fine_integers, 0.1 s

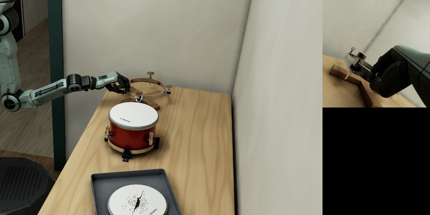R 647 11 871, 72 16 -68, 66 14 74, 9, tips 19 43 147, 31 71 150, 9 72 151, -14 52 67. Base. Camera 579 -1891 1848, 12 86 -49, 99 -9 9
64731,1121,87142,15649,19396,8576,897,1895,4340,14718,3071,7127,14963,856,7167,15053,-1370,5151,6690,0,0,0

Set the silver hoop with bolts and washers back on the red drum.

64721,1141,87560,15541,19269,8741,0,2358,6954,13708,2797,5511,14322,679,5425,14114,-1367,5154,6682,-9,0,-1
